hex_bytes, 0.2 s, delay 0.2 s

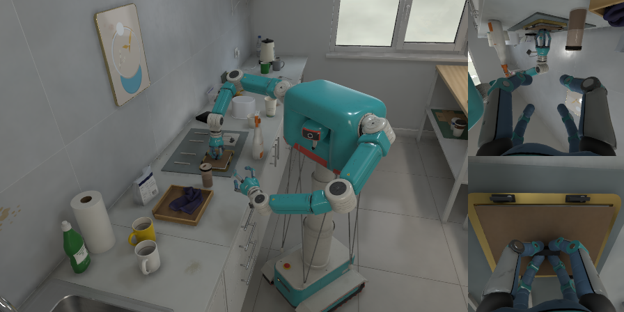R -142 965 1564, -4 100 -5, -83 -6 -55, 14, tips 0 -14 122, 15 0 122, 0 13 122, -13 0 122. L -10 837 1191, -37 0 93, -66 71 -26, 60, tips 0 37 123, 37 0 123, 0 -37 123, -37 0 123. Base. Camera 1852, -3 53 85, 100 5 0

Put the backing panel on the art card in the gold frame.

80E80682882D7C57FDFFF80080080080080080080080080080080080080080080080080080085A800800800800800800800800800800800800800800800
